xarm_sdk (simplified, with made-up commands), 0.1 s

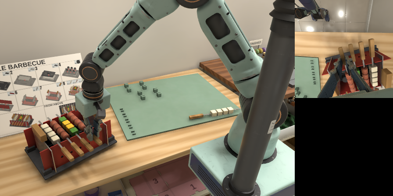R 364 390 978, 17 5 -98, -28 96 0, 13. Base. Camera -366 534 1575, 76 -37 -53, -43 -90 1
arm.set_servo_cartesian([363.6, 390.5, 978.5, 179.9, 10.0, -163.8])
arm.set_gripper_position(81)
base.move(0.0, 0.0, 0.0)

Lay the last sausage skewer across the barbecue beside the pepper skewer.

arm.set_servo_cartesian([363.6, 390.5, 973.5, 179.9, 10.2, -163.8])
arm.set_gripper_position(2)
base.move(0.0, -0.2, 0.0)
